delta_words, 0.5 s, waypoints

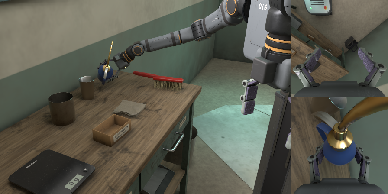R -221 515 1318, -80 60 0, -52 -70 48, 75. L 223 269 412, 0 100 0, 31 0 -95, 106. Camera 599, 0 44 90, 100 0 0

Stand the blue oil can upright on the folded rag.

R right 14 up 7 near 34 tipaway 30 ccw 21 tipright 1 close 10 L right 0 tipaway 0
